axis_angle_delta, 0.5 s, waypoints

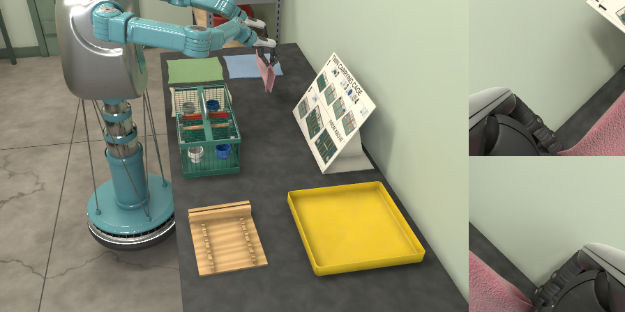R 652 -102 1003, 24 0 -97, 97 3 24, 2, tips 16 34 125, 22 51 126, 8 51 125. L 654 90 1002, 24 -1 -97, -97 5 -24, 0, tips 15 -32 125, 21 -48 125, 3 -45 125. Base. Camera 209 -1808 1855, 13 79 -60, 99 -17 -1

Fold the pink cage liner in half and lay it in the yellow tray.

right position: 0.0 -0.1 0.0; rotation: 0.72 -0.61 0.33 0.1; gripper: 0.0; thumb: 0.4 3.7 -1.9; index: -0.4 -2.6 -1.4; middle: -0.3 -1.2 -0.7
left position: 0.0 -0.1 0.0; rotation: 0.89 -0.31 0.33 0.1; thumb: 0.5 -3.8 -1.8; index: -0.4 2.2 -1.2; middle: 0.2 1.0 -0.6
base: 0.0 -5.4 0.0
